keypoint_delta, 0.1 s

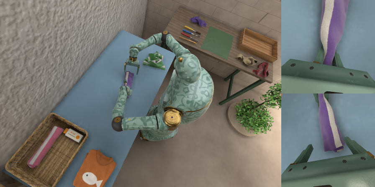R 39 1071 726, -6 87 -49, -99 1 14, 106. L 5 1126 545, 7 91 41, 99 0 -16, 25. Base. Camera 1148, 11 90 43, 99 -12 0

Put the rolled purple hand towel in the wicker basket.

R487498480504509518503508514 L500501500495499501504499499 B500500500
